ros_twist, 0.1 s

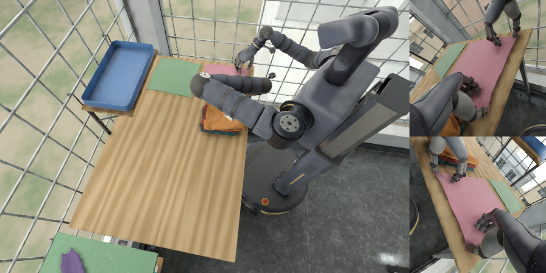R 490 -175 17, 0 0 -100, 38 92 0, 37, tips 15 20 125, 21 73 125, 4 73 125, -13 73 122, -27 76 109. L 372 -1 17, 0 0 -100, -100 4 0, 37, tips 15 -21 124, 21 -73 125, 4 -73 125, -12 -74 122, -28 -75 109. Base. Camera 24 641 934, 33 -32 -89, -73 -68 -2

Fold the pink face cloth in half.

right_twist: {linear: {x: 0.000, y: 0.001, z: -0.006}, angular: {x: 0.00, y: 0.00, z: 0.00}}
right_gripper: {position: 0.038}
right_thumb: {thumb_x: 0.000, thumb_y: 0.000, thumb_z: 0.000}
right_index: {index_x: 0.000, index_y: 0.000, index_z: 0.000}
right_middle: {middle_x: 0.000, middle_y: 0.000, middle_z: 0.000}
right_ring: {ring_x: 0.000, ring_y: 0.000, ring_z: 0.000}
right_little: {little_x: 0.000, little_y: 0.000, little_z: 0.000}
left_twist: {linear: {x: 0.002, y: -0.002, z: -0.006}, angular: {x: 0.00, y: 0.00, z: 0.00}}
left_gripper: {position: 0.038}
left_thumb: {thumb_x: -0.010, thumb_y: -0.003, thumb_z: 0.001}
left_index: {index_x: 0.000, index_y: 0.000, index_z: 0.000}
left_middle: {middle_x: 0.000, middle_y: 0.000, middle_z: 0.000}
left_ring: {ring_x: 0.000, ring_y: 0.000, ring_z: 0.000}
left_little: {little_x: 0.000, little_y: 0.000, little_z: 0.000}
cmd_vel: {linear: {x: 0.000, y: 0.000}, angular: {z: 0.00}}
